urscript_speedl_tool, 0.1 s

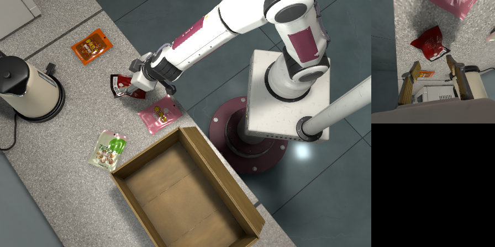R -185 1023 422, -52 83 19, -34 0 -94, 72. Camera 1966, 0 97 25, 100 0 0

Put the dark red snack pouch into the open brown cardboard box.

speedl(in_tool([0.019, 0.011, 0.059, 0.00, 0.00, 0.00]), a=5)
rq_move(127)
